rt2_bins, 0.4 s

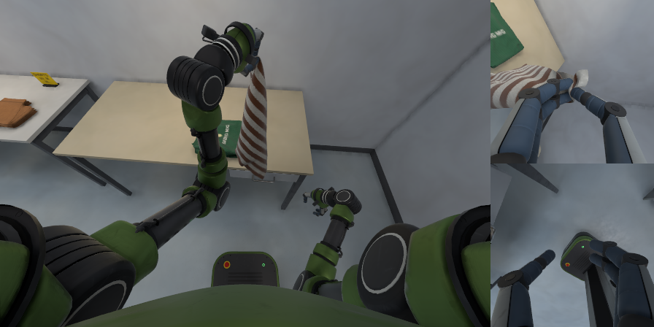R 388 -334 867, 2 4 -100, -76 -65 -4, 51, tips 0 -35 146, 12 33 147, -12 34 146. L 585 -22 1488, 82 -32 -47, 28 -49 82, 0, tips 0 5 142, 12 -7 144, -12 -6 144. Base. Head 0 57. Camera 103 -1 1714, 54 0 -84, 0 -100 0

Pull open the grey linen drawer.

0 128 128 128 128 128 128 150 128 128 128 128 128 128 128 128 128 128 128 128 128 128 128 255 128 128 128 128 128 128 128 128 128 128 128 128 128 128
